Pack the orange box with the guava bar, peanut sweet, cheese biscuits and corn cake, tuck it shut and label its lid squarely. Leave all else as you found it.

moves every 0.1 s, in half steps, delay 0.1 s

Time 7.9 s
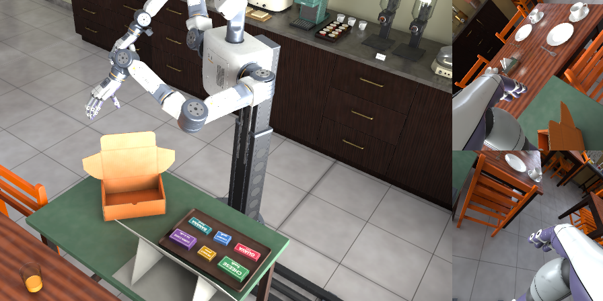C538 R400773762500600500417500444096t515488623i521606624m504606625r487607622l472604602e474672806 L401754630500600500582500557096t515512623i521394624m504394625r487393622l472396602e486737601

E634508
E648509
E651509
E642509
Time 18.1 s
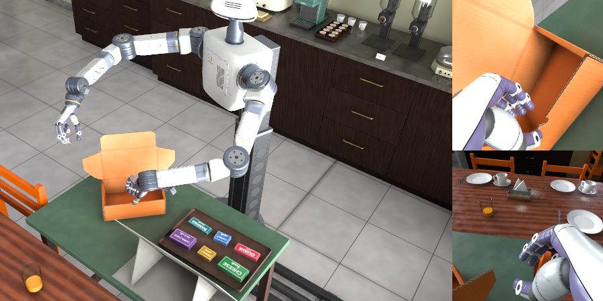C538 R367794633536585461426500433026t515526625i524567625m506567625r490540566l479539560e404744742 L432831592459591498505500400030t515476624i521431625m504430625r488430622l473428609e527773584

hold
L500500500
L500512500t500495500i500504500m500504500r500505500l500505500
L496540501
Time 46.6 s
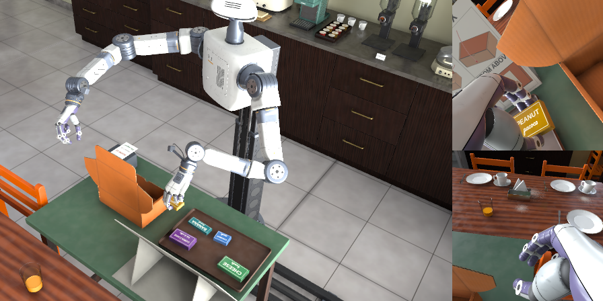C538 R367794633536585461426500433026t515526625i524567625m506567625r490540566l479539560e404744742 L469826585501600500559500581040t515483624i523427625m507427625r490457556l478458551e566799603

L404508560e401524526
L403508558501502502500
L403508557
L405508558
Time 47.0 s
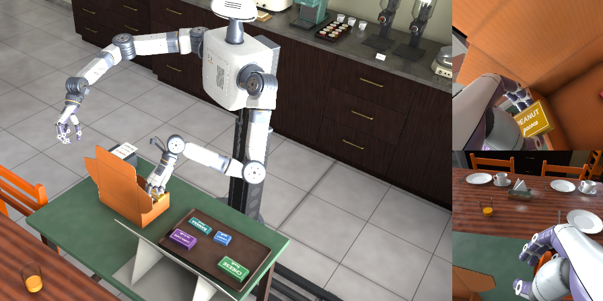C538 R367794633536585461426500433026t515526625i524567625m506567625r490540566l479539560e404744742 L450828596500600500560500580040t515483624i523427625m507427625r490457556l478458551e546804608

L425506547500500500500
L460502526
hold
hold
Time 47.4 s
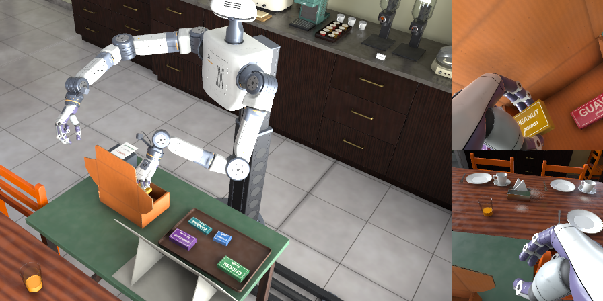C538 R366795633536585461426500433026t515526625i524567625m506567625r490540566l479539560e404744742 L437829604501600500560500580040t515483624i523427625m507427625r490457556l478458551e532805614

hold
hold
hold
L498542501
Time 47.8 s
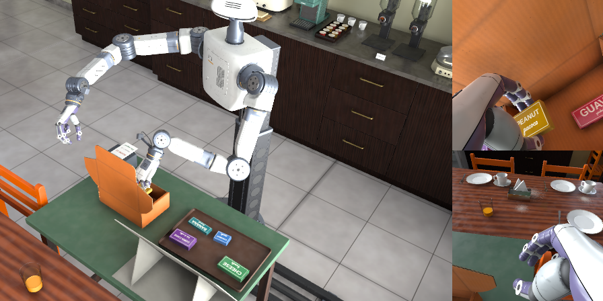C538 R367794633536585461426500433026t515526625i524567625m506567625r490540566l479539560e404744742 L438829604500600500560500580040t515483624i523427625m507427625r490457556l478458551e532805614

L498584501
L501610502e520516517
L498600501e515512514
L500584500e511510513
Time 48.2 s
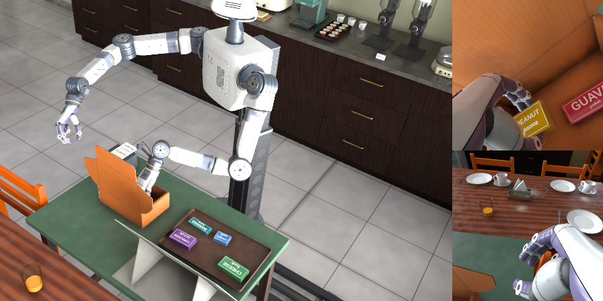C538 R367794633536585461426500433026t515526625i524567625m506567625r490540566l479539560e404744742 L437845604501600500560499580040t515483624i523427625m507427625r490457556l478458551e534807617

L498560501e506506513
L500532500
hold
hold
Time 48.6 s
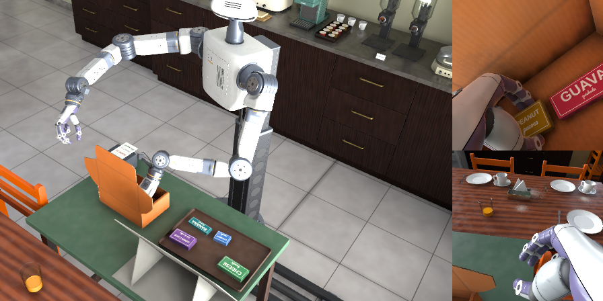C538 R367794633536585461426500433026t515526625i524567625m506567625r490540566l479539560e404744742 L437855604500600500560500580040t515483624i523427625m507427625r490457556l478458551e535809619

Lt501489498i500505499m499505498
Lt500496500i500502500m500502500
Lt500501500i500499500m500499500
Lt500503500i500497500m500497500
Lt500505500i500495500m500495500
Lt500516500i500483500m500482500r500502503l500501501
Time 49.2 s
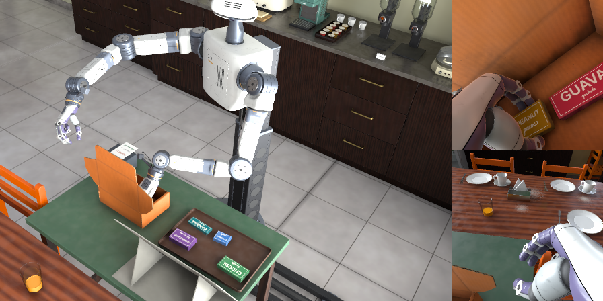C538 R367794633536585461426500433026t515526625i524567625m506567625r490540566l479539560e404744742 L437855604500600500560500580044t515485624i524426625m506425625r490457556l478458551e536809619

Li500482500m500482500r500502506l501502506
Lr500502506l500501504
Lr500500502l500501502
Lm500499500r500500502l500500502
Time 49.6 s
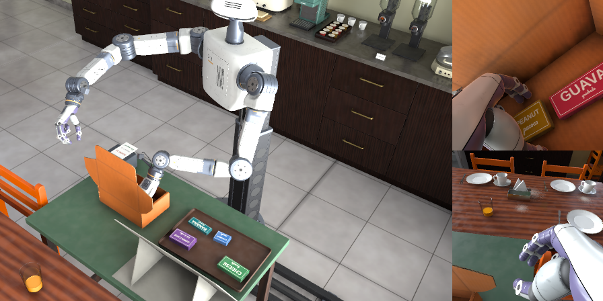C538 R367794633536585461426500433026t515526625i524567625m506567625r490540566l479539560e404744742 L437855604500600500560500580078t515500624i524407625m506407625r490459561l479460556e536809619

Lr500500502
hold
L500492500r500500502l500500502
L500460500r500500502
L500422500
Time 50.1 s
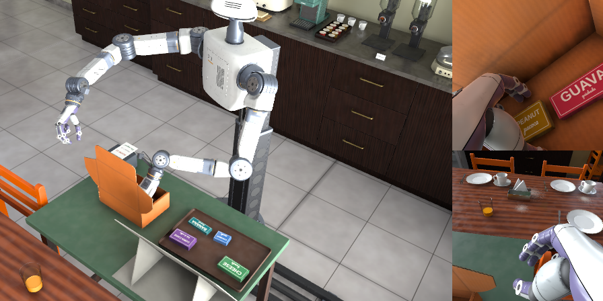C538 R367794633536585461426500433026t515526625i524567625m506567625r490540566l479539560e404744742 L437854604500600500560500580080t515501624i524406625m506406625r490459565l478460558e536809619

L500400500
L505398496l501501501
L521412487e501484470
L540432474
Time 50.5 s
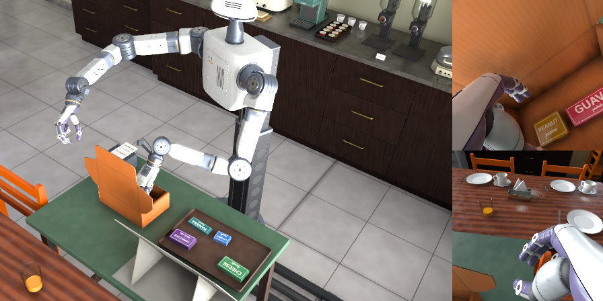C538 R367794633536585461426500433026t515526625i524567625m506567625r490540566l479539560e404744742 L438835604500600500560500580080t515501624i524406625m506406625r490459566l479461560e534807616

L567460460
L587480449
L601492442
L601492440
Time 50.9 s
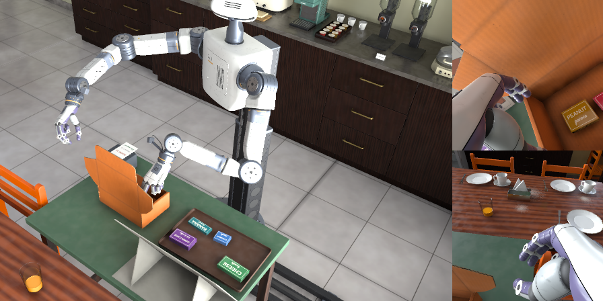C538 R367794633536585461426500433026t515526625i524567625m506567625r490540566l479539560e404744742 L452827595500600500560500580080t515501624i524406625m506406625r490459566l479461560e543805609

L600494438e609470465
L597494437e609460467
L596496433e608452470
L593498430
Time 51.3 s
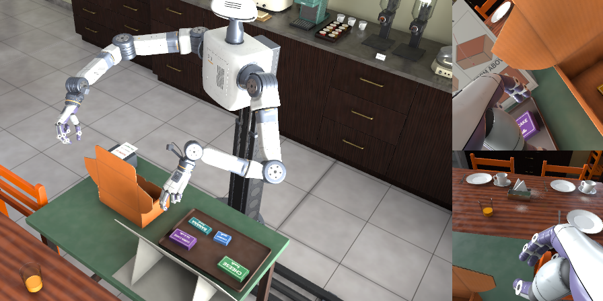C538 R367794633536585461426500433026t515526625i524567625m506567625r490540566l479539560e404744742 L471826583500600500560500580080t515501624i524406625m506406625r490459566l479461560e565799603

L589500423
L586500420
L583500419
L583502419
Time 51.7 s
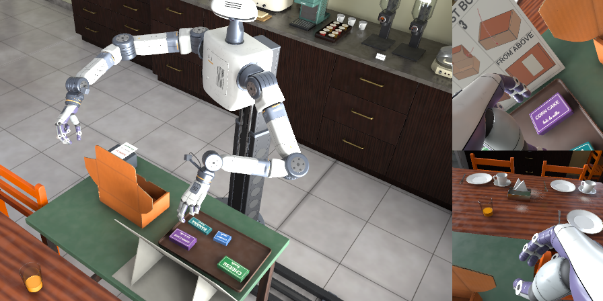C538 R367794633536585461426500433026t515526625i524567625m506567625r490540566l479539560e404744742 L489826568500600500560500580080t515501624i524406625m506406625r490459566l479461560e584788599

L584502416
L585502418
L583502419
L582508421
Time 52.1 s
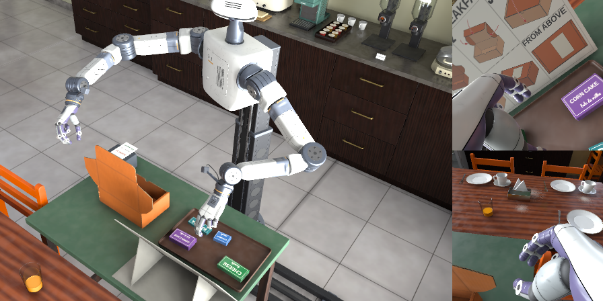C538 R367794633536585461426500433026t515526625i524567625m506567625r490540566l479539560e404744742 L506826552500600500560500580080t515501624i524406625m506406625r490459566l479461560e599775597

L575522426500502500500
L568538432e521480506
L561556441e510494505
L553570449e499506503
